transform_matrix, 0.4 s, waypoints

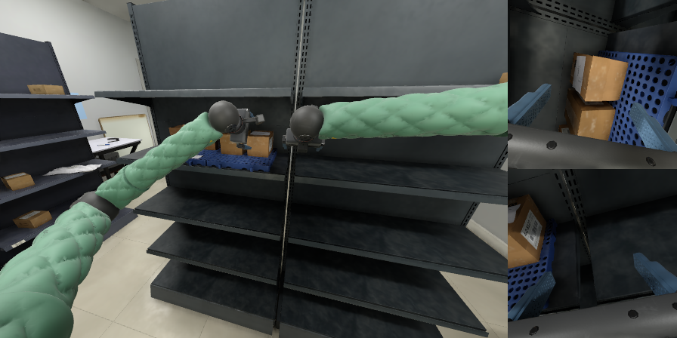R 814 2 1164, 85 0 -53, 0 -100 0, 110. L 815 207 1209, 92 -12 -37, -37 4 -93, 110. Camera 153 25 1334, 90 23 -38, 24 -97 0
right matrix: 0.531 0.000 0.848 0.814 0.000 -1.000 0.000 0.002 0.848 0.000 -0.531 1.164; gripper: 0.110
left matrix: -0.125 -0.370 0.921 0.815 -0.992 0.044 -0.117 0.207 0.003 -0.928 -0.372 1.209; gripper: 0.110

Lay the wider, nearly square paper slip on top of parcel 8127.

done
